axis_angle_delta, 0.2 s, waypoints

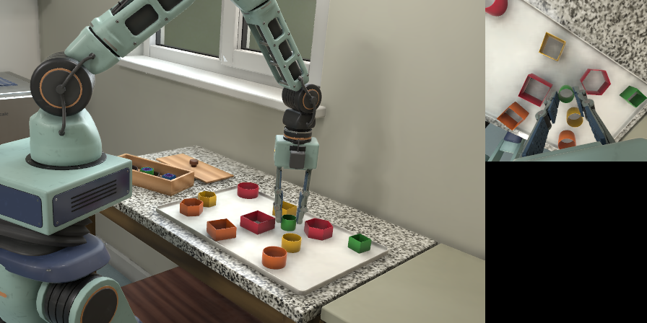R 403 -326 57, 0 1 -100, 46 -89 0, 36. Base. Camera -702 -750 557, 85 43 -31, 47 -88 6

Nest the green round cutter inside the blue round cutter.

position: 0.7 4.9 4.9; rotation: -0.35 0.93 -0.03 0.5; gripper: 3.0
base: 0.0 0.0 0.0
